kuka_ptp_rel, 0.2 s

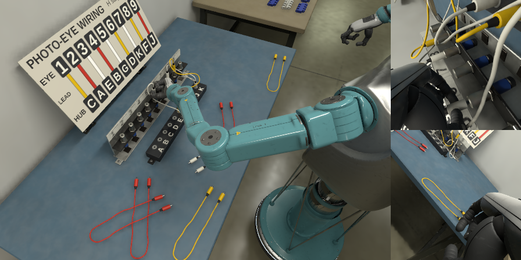R joints 51 90 -48 125 97 -51 -14, 387 -321 192, 0 0 -100, 70 72 0, 14, tips 17 26 106, 17 67 108, 6 44 74. L joints 53 63 -64 82 -1 -26 8, 633 505 123, 59 69 -43, -76 65 1, 0, tips 15 -36 105, 19 -58 108, 6 -45 62. Torso joints 350. Base. Camera -135 737 909, 52 -29 -80, -50 -87 0

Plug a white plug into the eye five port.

R: PTP_REL {A1 -0.04, A2 0.10, A3 -0.04, A4 0.01, A5 0.09, A6 0.11, A7 -0.11}
R: GRIP(14.0)
L: PTP_REL {A1 0.55, A2 0.13, A3 -0.25, A4 0.13, A5 0.77, A6 -0.12, A7 -0.60}
L: GRIP(0.0)
